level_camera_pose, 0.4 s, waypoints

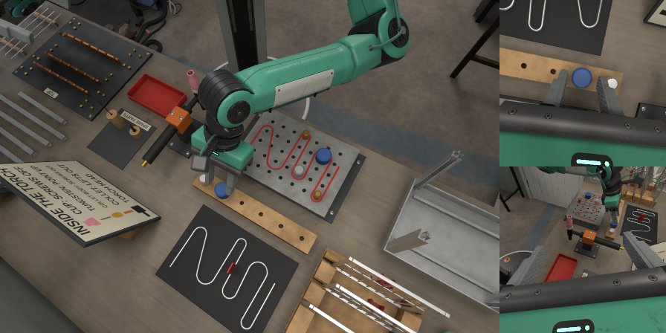R -388 324 436, 86 46 -22, -12 -22 -97, 110. L -113 561 204, -20 92 -35, -86 0 50, 42. Camera 1454, -8 92 39, 100 9 0
R403581359586546478488478403110 L472640301480592465414500550042

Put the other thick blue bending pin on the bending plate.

R403581359586546478488477403110 L471650301480591465413500550042
